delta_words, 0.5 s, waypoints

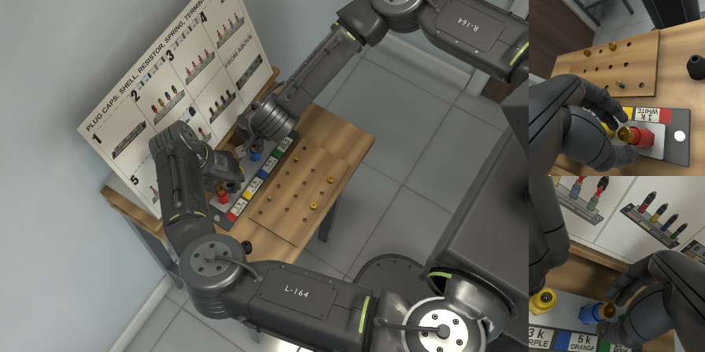R -45 1104 549, 11 98 -16, -54 19 82, 25, tips 12 21 105, 20 58 105, 5 58 105, -8 35 55, -18 34 49. L -112 1104 449, -18 98 -3, -97 -19 -14, 25, tips 13 -20 105, 20 -58 106, 5 -58 105, -9 -34 55, -18 -33 49. Base. Camera 1189, -2 92 39, 100 2 0

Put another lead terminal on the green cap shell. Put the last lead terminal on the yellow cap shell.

R right 18 up 35 near 7 ccw 7 tipleft 1 open 1t500500500i500500500r500499500l501499502 L right 23 up 28 near 2 tipaway 1 ccw 12 tipright 1 open 1t501500500i501500500m500501500l500500500 B500500500
